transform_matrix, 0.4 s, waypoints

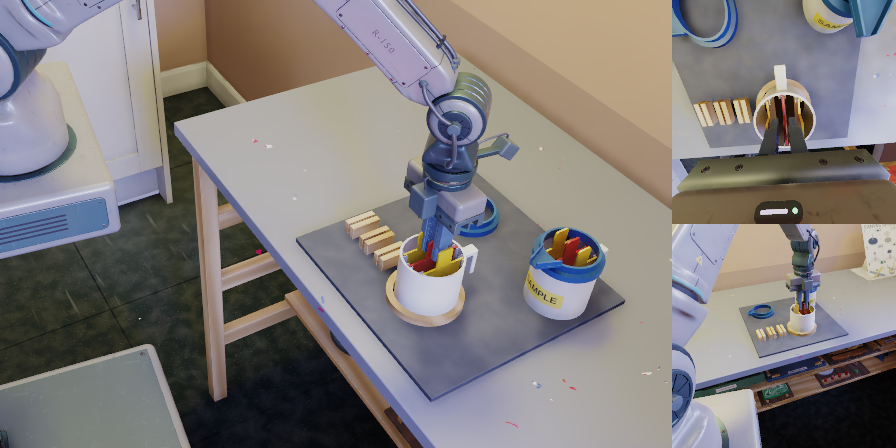R 550 -347 929, 0 0 -100, 13 -99 0, 13. Base. Camera 50 -1026 1687, 34 67 -66, 91 -41 6
matrix: 0.991 0.133 0.002 0.550 0.133 -0.991 -0.003 -0.347 0.002 0.003 -1.000 0.929; gripper: 0.013
base: 0.000 0.000 0.000

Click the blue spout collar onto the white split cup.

matrix: 0.991 0.133 0.003 0.551 0.133 -0.991 -0.003 -0.346 0.002 0.004 -1.000 0.951
